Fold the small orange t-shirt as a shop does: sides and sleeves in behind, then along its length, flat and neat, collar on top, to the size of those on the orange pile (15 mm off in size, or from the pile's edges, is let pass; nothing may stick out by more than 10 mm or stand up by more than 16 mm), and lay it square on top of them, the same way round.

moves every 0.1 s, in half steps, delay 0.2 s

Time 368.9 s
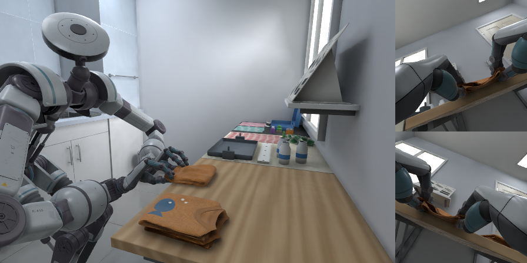C511 R471586458598520493520402493000t522542654i531563655m506562655e389575354 L481586488580520444480598507002t522458654i531436655m506436655e426574632

R507474497 L507476497501500503500
R509470497501500503500e509484494 L509472497
R512470496e512482494 L509468497502500501500
R515466496502500504500e509482494 L514468497502500504500
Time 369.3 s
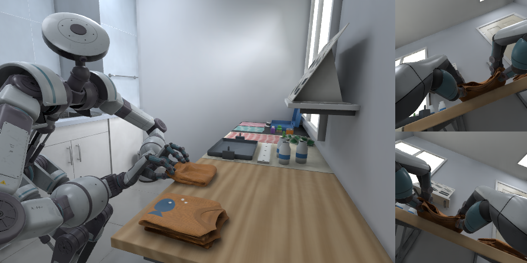C511 R472581458598521493520402493000t522542654i531563655m506562655e389573353 L482581487580521444479598507002t522458654i531436655m506436655e427572633

R518464495501500506500e507480493 L518464495501500506500
R522462493503500507500e508478491 L522460493501500506500
R526462491503500507500e511476491 L526462491503500507500
R531462490504500508500e511474491 L530462492503500509500
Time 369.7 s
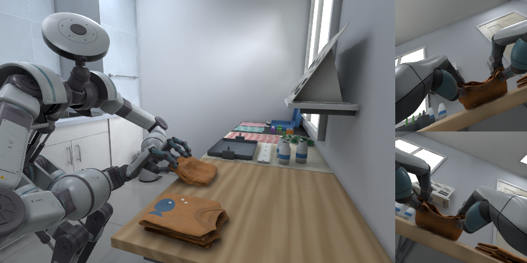C511 R475574457597524493523403492000t522542654i531563655m506562655e391569351 L485574486580524444477597508002t522458654i531436655m506436655e429569633

R534462489503500509500e513472492 L533462491505500511500
R537460489505500513500e514470490 L537462489505500513500
R538462487506500516500e516468491 L540464488506500516500
R540464488506500516500e516466491 L540464488506500516500
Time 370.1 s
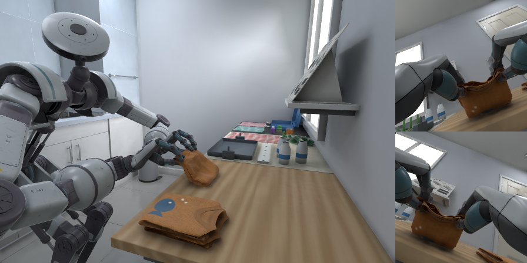C511 R481566455595530494529405489000t522542654i531563655m506562655e394564350 L492566485578530445471595511002t522458654i531436655m506436655e434564632

R540466488506500519500i497476489e516466491 L540466488506500519500
R540470488509500523500e517464492 L541470490507500522500
R538474487509500526500e517462492 L540472488509500526500
R536474486510500528500e517458492 L537474489511500530500
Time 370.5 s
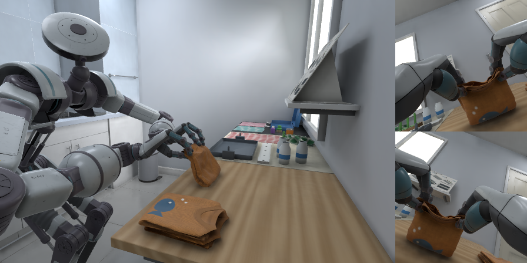C511 R490559453591542495541410485000t522542654i531563655m506562655e397557348 L500559482573542446459590515002t522458654i531436655m506436655e440557631

R535476488511500530500e517458492 L534476489513500531500
R532476488511500530500 L531478490510500531500
R530476489512500532500 L530478489510500531500
R528476488512500535500 L528478490513500533500
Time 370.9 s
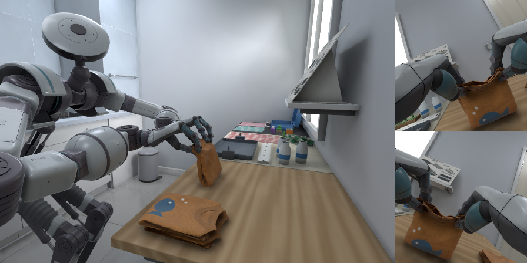C511 R497555450580560499558421479000t522542654i531562655m506561655e401548346 L508555480563560450442579521001t522458654i531436655m506436655e448546628

R525476488512500535500 L526476491514500536500e536424479
R521478490513500533500i497476489 L523476491512500535500e534422479
R521478490513500533500t504539484 L521478490512500535500
R517478490512500532500e517458500 L518480491513500533500
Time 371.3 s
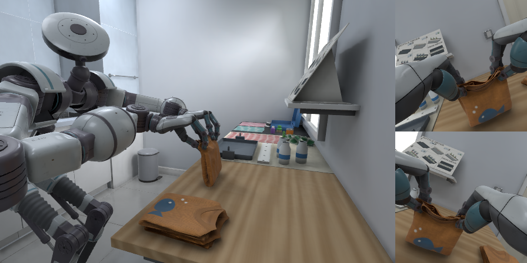C511 R503551448564577505575440473000t522542654i531562655m506561655e405540346 L513551478546577456425561527001t522458654i531436655m506436655e455533625

R514478487510500531500e513458499 L515478489512500532500
R509478487510500528500e508466498 L507478486510500528500
R505480486510500524500e504474498 L503478485509498523500
R499480484508500520500 L499482484506500519500
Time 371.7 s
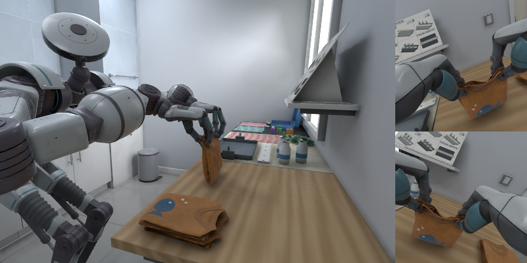C511 R506547446544589512587461469000t521541654i530561654m506561655e408532346 L517548476526589463413538531001t522458654i531436655m506436655e461520619

R495482482506500516500 L497482483506500516500
R494480481505500513500 L494482481505500513500
R492484480504500512500 L492482480505500513500
R491484482504500512500 L489484480504500512500
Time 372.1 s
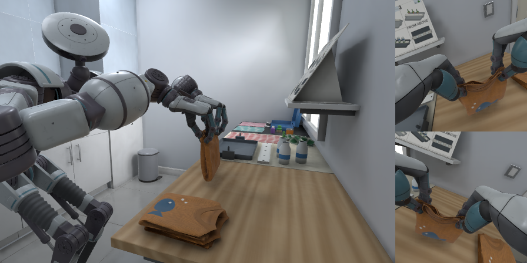C511 R505543443530594517592477467000t521541654i530561654m506560655e408527345 L516544473512594468408523533001t522458654i531436655m506436655e466513613

R490486483503498509500 L490486483503500509500
R490488486503500509500 L490488486504500508500
R492490487503500507500 L492490487504500508500
R496492492502500504500 L496494492
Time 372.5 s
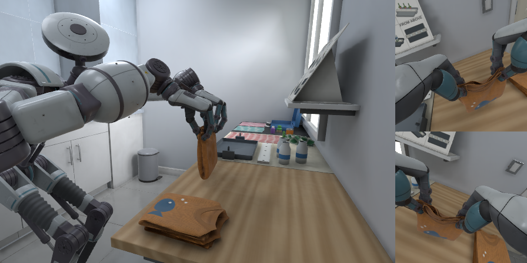C511 R503540440522596520593486467000t521541654i530561654m506560655e406524343 L514540469504596471407514533001t522458654i531436655m506436655e469510608

hold
L500498500
hold
hold
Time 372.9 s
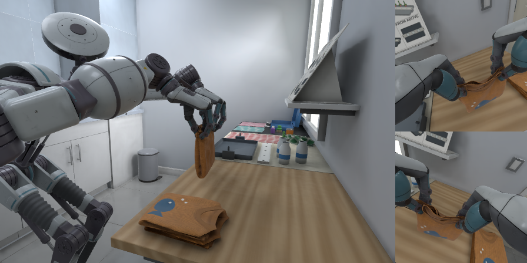C511 R502539438519596521594489466000t521541654i530561654m506560655e405523342 L512539467501596473406510533001t522458654i531436655m506436655e470508605

hold
hold
hold
hold
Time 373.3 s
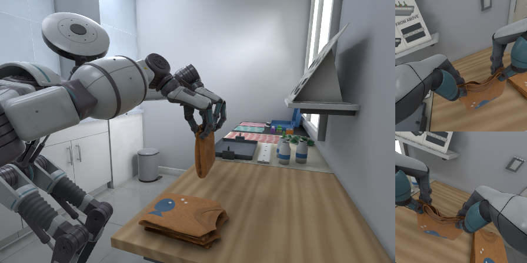C511 R502539438519596521594489466000t521541654i530561654m506560655e405523342 L512539467501596473406511533001t522458654i531436655m506436655e470508605

hold
R498500499
R496500492 L496500492
R491498484499500502500 L491498484499500502500e505490489
R487498477501500503500 L485498475501500503500e510492478
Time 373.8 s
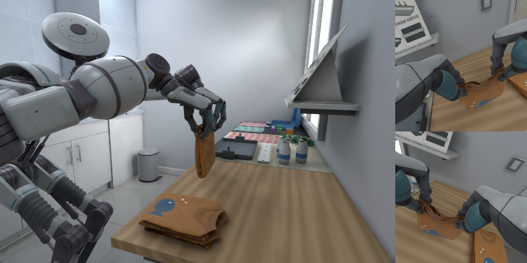C511 R502539438519596521594489467000t521541654i530561654m506560655e405523342 L512539467501596473406511533001t522458654i531436655m506436655e470508605

R484496470 L485496473e511494476
R482498466501498503500 L481498468501500503500e513494470
R479496464501498503500 L478496465501500503500
R477496460502500504500e449486475 L476498461502498504500
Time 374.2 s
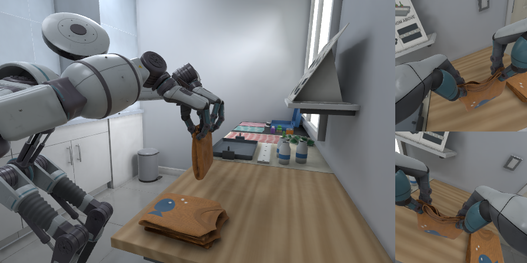C511 R499538432517596521594491467000t521541654i530561654m506560655e400523340 L509538462500596473406509533001t522458654i531436655m506436655e472507601

R473496457 L473496457t504460483
R471496454502498504500 L472496456502500504500
R470498452 L470498452
R469498450502498504500 L469498450501498503500e516488445
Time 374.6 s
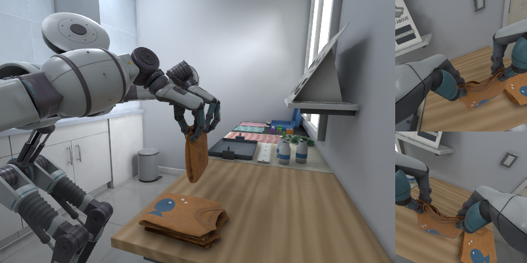C511 R494538424515596522594493467000t521541654i530561654m506560655e390520335 L504538453498596473406507533001t522458655i531436655m506436655e475505593

R468498448 L465500449502498504500e515484447
R465496445501500506500 L465498449502500504500
R463498445501500506500 L463500448502500504500
R464502446501498506500 L463500448501498506500
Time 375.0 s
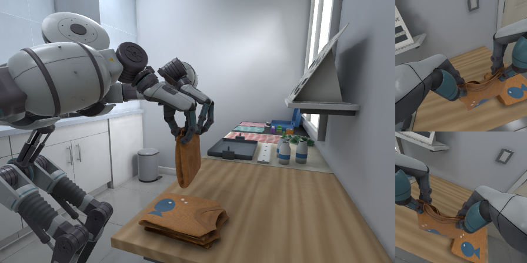C511 R487538413513596523595495468000t521541654i530561654m506560654e376518331 L497538443495597475405504532001t522458655i531436655m506436655e478503583

R463502445501498506500 L461502447501498506500e510492439
R463500445501500506500 L460502448501500506500e508490442
R463502448502500504500 L461502451502500504500e506490441
R464502453502498504500 L464502453502500504500e505496443
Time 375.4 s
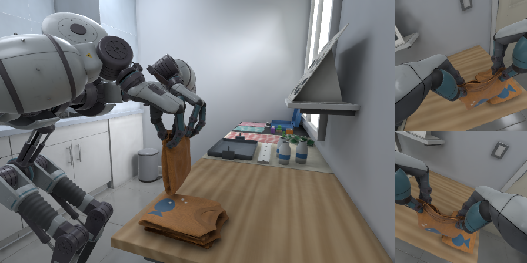C511 R479538402508597524595500469000t521541654i530561654m506560654e362515328 L489538432492597475405500531001t522458655i531436655m506436655e481502570

R464504453503498507500 L466504455501500506500e503494446
R467504456 L468504458501498506500
R470506460502500504500 L468506461
R473508465501500506500 L473508465502500504500
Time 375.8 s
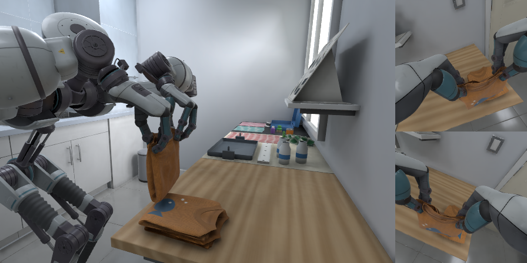C511 R471538391505596526595504470000t521541654i530561654m506560654e348512327 L481538422489597476405497531001t522458655i531436655m506436655e482500558

R476510469501500506500 L476510469501500506500
R479514474501500506500 L479512474501500506500
R483516476501500506500 L483516479501500506500
R486514481501500506500 L486516481501500506500
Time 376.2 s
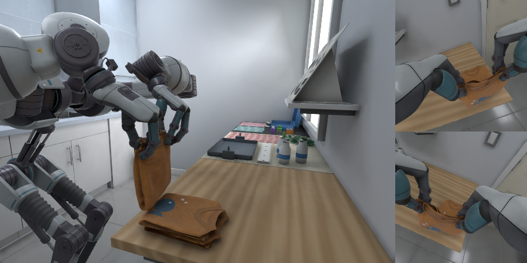C511 R465540384502596527595507470000t521541654i530561654m506560654e338509327 L475540415486596477405493530001t522458655i531436655m506436655e482501549

R490512483502500504500 L489514485
R494508491 L494508491501500503500
R497502498
hold
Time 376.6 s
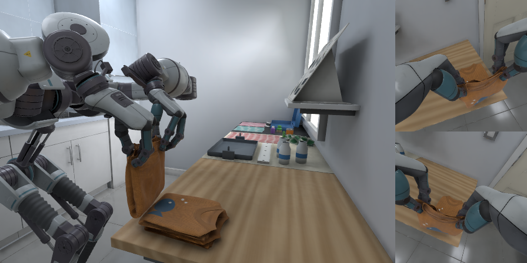C511 R462543380498596528595510470000t521541654i530561654m506560654e333508328 L472543411483596478405490530001t522458655i531436655m506436655e482503544

hold
hold
hold
R502504497501500503500 L501504498502500501500
R505510496501500506500 L505508496502500504500
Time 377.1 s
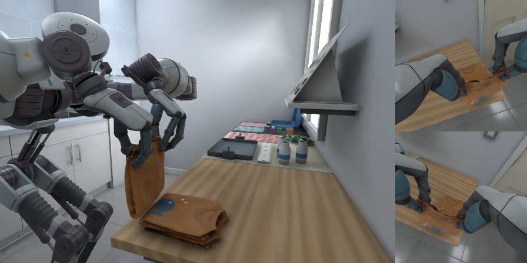C511 R462543380498596528595510470000t521541654i530561654m506560654e332508328 L472544411482596478405489530001t522458655i531436655m506436655e482503543

R508514496501500506500 L507512493503500507500
R511514495503500507500 L510514492502500508500e501506496
R513514492502500508500 L512514494502500508500e501506496
R515514493503500509500 L515514496502500508500e499506497
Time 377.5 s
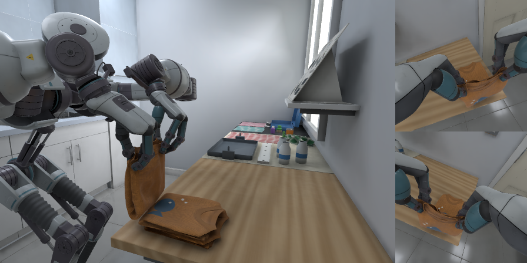C511 R463545380495596529594514470000t521541654i530561654m506560654e334509327 L473545410479596480406486530001t522458655i531436655m506436655e482504542

R519512494503500509500 L521514495503500509500e499510497
R522514493504500512500 L523514494504500512500
R525518493503500514500 L525518493504500512500
R527520492503500514500 L527518492504500512500
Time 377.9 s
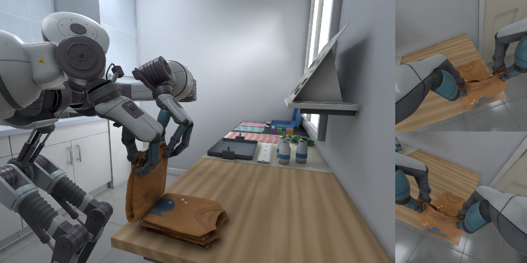C511 R466548378489594531593521470000t521540654i530561654m506560654e340510327 L476548409473594482407479529001t522458655i531436655m506436655e482505542

R527520492505500513500 L526520491504500515500
R526520491505500513500 L526520491504500515500
R526522491504500515500 L526522491504500515500
R527524492504498515500 L527524492504500515500
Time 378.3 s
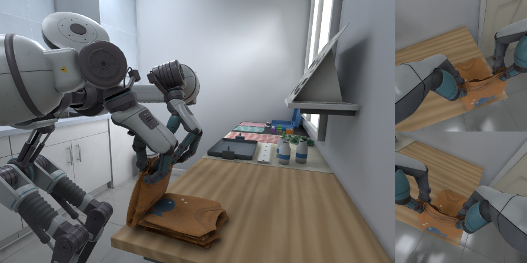C511 R471552377479591534590532471000t521540654i530561654m506560654e350514327 L481552407463592485410468529001t522458655i531436655m506436655e482509539

R528526490504498515500 L529526493504500515500
R528526490503500517500e551508506 L530526492504500515500
R528526490503500517500e549506507 L528524490504500515500
R527524492504500515500e548512508 L526524491504500515500
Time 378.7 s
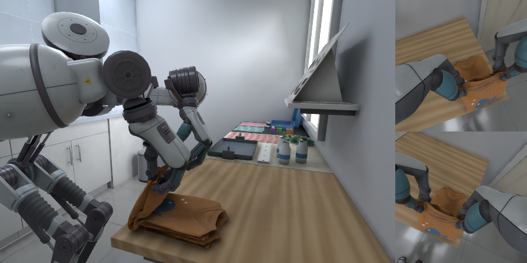C511 R477557375468587537586543473000t521541654i530561654m506560654e361518328 L486557405453587488414457528001t522458655i531436655m506436655e482514535

R527526492504500515500 L526526491504500515500
R526526491504500515500 L526526491505500513500
R526524491504500512500 L527524492505498513500e494508474
R525524493504500512500 L525522493504498512500e495506472
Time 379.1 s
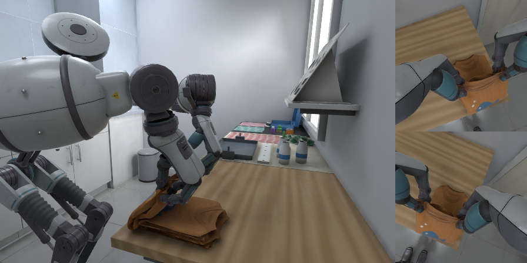C511 R482562373459582540581553475000t521540654i530560654m506560654e371520330 L492563403443582491420447526001t522458655i531436655m506436655e481518530

R525522493504500512500 L523522491504500512500e493510471
R525522493504500512500 L523522494504500512500e493508471
R522520493502500511500 L525520493502500511500e493502471
R520518492502500511500 L522518493503500509500e492496473
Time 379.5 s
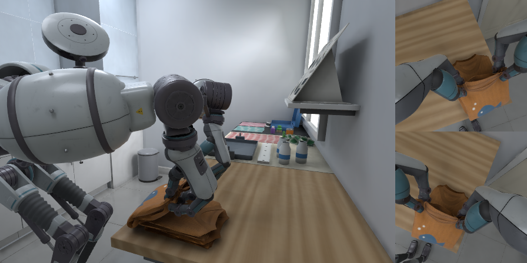C511 R487567371451576543575562476000t521540654i530560654m506560654e380523332 L497567402435576493425438524001t522458655i531436655m506436655e479520524

R519516494502500508500 L519516494504500508500e492492473
R518514495503500507500 L518514495503500507500e494492477
R515512496503500507500 L515512496503500507500e493496478
R515510496502500508500 L513510495501500506500
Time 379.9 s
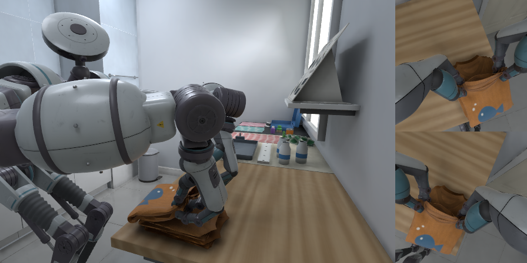C511 R491571370446571544570568478000t521540654i530560654m506560654e388525335 L501571401430571495430432522001t522458655i531436655m506436655e478520518

R512510496 L512508496501500506500
R509508497499500504500 L511508498501500506500
R506504499501500503500
hold
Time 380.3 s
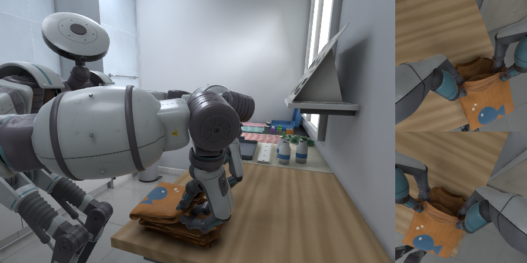C511 R494573369442568545567571478000t521540654i530560654m506560654e393526337 L504573400426568496433429521001t522458655i531436655m506436655e476520513

hold
hold
hold
hold
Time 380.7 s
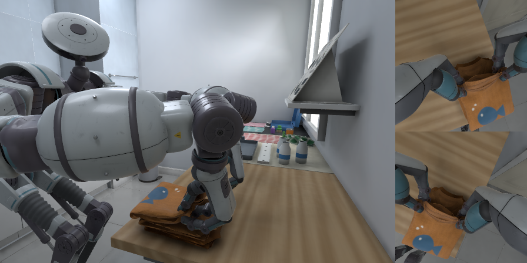C511 R494573369442567546566572479000t521540654i530560654m506560654e395527338 L504573400426567496434428521001t522458655i531436655m506436655e476520512

R504500498 L504502498
R507502497502498501500 L507502497502500501500
R509502497 L508502498501500503500
R512504496501500503500 L509504497501498503500
R512504496501500503500 L509504497501498503500
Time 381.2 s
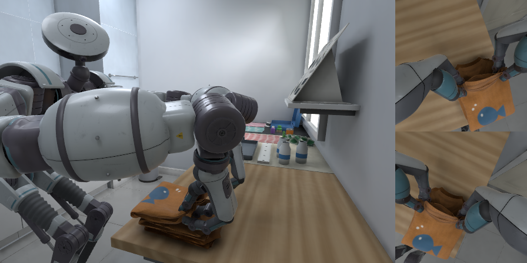C511 R495573369441567546566572480000t521540654i530560654m506560654e395527338 L505573399426567497434428521001t522458655i531436655m506436655e475520511

R514504497501498503500 L512504496501500503500
R513504495501498503500 L514504497501500503500
R515504496501498503500 L513504495501498503500
R515504496501500503500 L512504496
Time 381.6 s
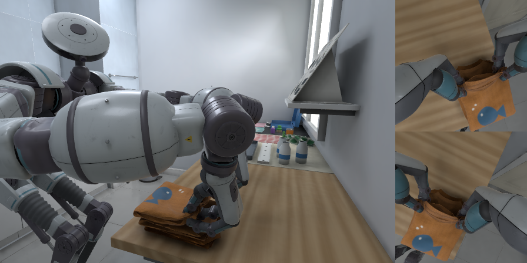C511 R498574368440565546565573480000t521540654i530560654m506560654e399527340 L507574399424565496436426520001t522458655i531436655m506436655e474520508

R512504496501500503500 L509504497502500501500
R508504496501498503500 L508502498502500501500
R507502497 L507502497
hold
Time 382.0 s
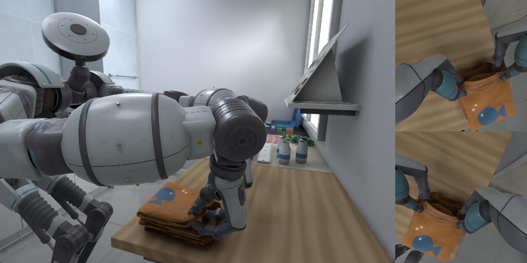C511 R501575367438564546563575481000t521540654i530560654m506560654e403528342 L509575398423564496437425519001t522458655i531436655m506437655e473521504

R503500499
L500500500
hold
R500500500
L500500500501500503500
hold
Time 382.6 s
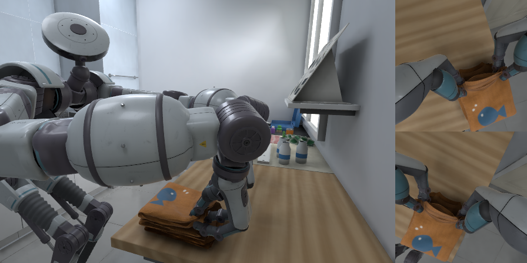C511 R501575367438564545563575481000t521540654i530560654m506560654e405528343 L510575398423564496437425519001t522458655i531436655m506437655e472520502

hold
hold
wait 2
R497498501497500491500 L498498499496500488500
R496496499493500478500t504533488i498485493m500494496 L498496499494500477500t503467487i497519491m501507495
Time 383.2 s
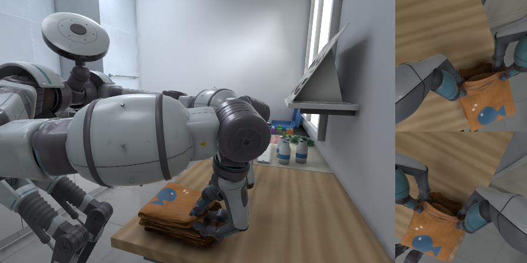C511 R501575367438564545563575481000t521540654i530560654m506560654e405528343 L510575398423563496437424519001t522458655i531436655m506437655e471520501

R494492501492502470500t502515495i499502499m500507499 L497494501490500472500t501486494i498502497m500495498e528488565
R497494501491502467500t501499498i500509499m500518501 L496494499490500469500t499502498i497487500m500486499
R498496499491500467500t502495500i503515501m500518501 L500496500490498469500t499507499i495484500m500487500
R500496500491500467500t502492500i502517499m500515500e439490475 L501496498490500469500t500509500i497486499m500489500
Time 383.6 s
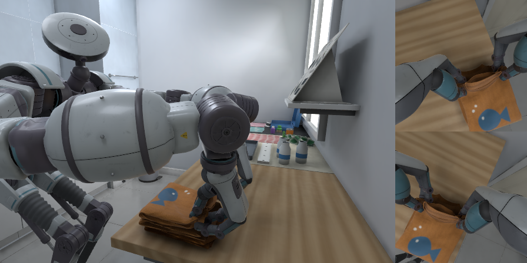C511 R501574367449575542574563478001t519543653i528565655m506564654e397528339 L510575397434575493426437522003t522456653i534434655m506432654e475519510

R500498500492500470500m500505500 L500498500490500472500i498492499m500495501
R498496499494500474500t500498500i500504500 L497496501491500474500t500502501i499498500
R498498499495502482500i500499501m500498500 L499498502494500481500i500501500m500501500
R500500500498502489500t500505499i499500500m500500499 L500500500496500488500t500496500i500501500m500501500
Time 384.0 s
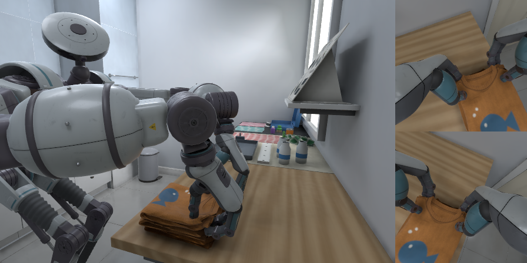C511 R502574367467587536587543475025t522536653i530582654m506581654e385526334 L511574397453587488414457526025t521464653i529419654m506419654e479516521

R502500501499500494500t501510498i500498499m500498499 Lt501490498i500504499m500503499
Rt501512497i500496498m500498499 Lt501490497i500504499m500503499
R500500500t501510498i500495499 Lt500494498i500503499m500502499
Rm500498500 Lt499500500i501500500
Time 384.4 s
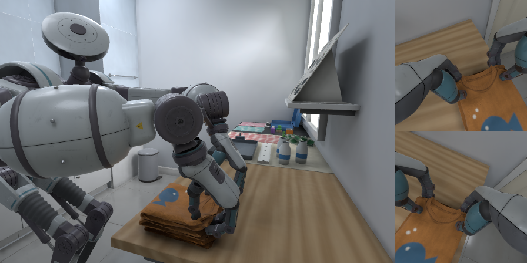C511 R502574367474590535590536473017t522542652i530580654m506579654e380526332 L511574397460590485411464527017t522459653i529421654m506421654e480515525

Rt500502500i500499500m500499500 Lt499503501i500498500m500499500
Rt499499500i500501500 Lt500503501i500498501m500499501
Rt499497501 Lt500503501i500498501
Rt499496502i500502501
Rt500496502i500502501m500501501
Rt500497501
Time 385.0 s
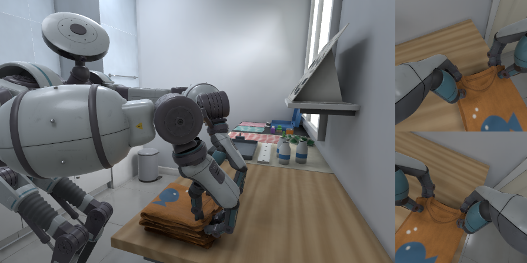C511 R502574367474590535589536473010t522547651i530578653m506577653e380526332 L511574397459590485411464527017t522458652i530421654m506421654e480515525

Rt500499500m500500501
hold
Rt500499500
Lt500501500
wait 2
R503502499499500494500t500499501i500501501m500501500 L503500499497500493500t500501500
R504502498496500488500t500493501i500505501m500505500 L504502501496500488500t500506501i500496500m500495500
R504502498495500487500t500485501i500510500m500512500 L504502501496500488500t500513501i500490500m500489500
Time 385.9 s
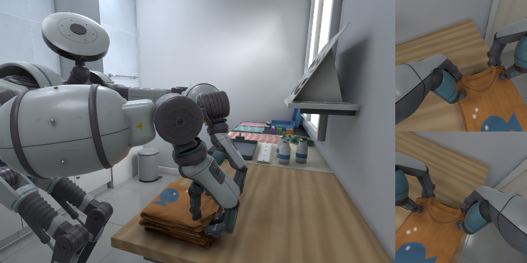C511 R502574367474590535589536474015t522543653i530579654m506578655e380526332 L511574397459590485411464527019t521460653i530420655m506421654e480515525

R507500497495500487500t500482500i500512500m500514500 L506500499496500488500t500516500i500487500m500486500
R508500498496500488500 L507500497496500488500t500512500
R508500496498500489500 L506502499496500488500e502490511
R507502497498500489500m500502500 L504502498498500489500
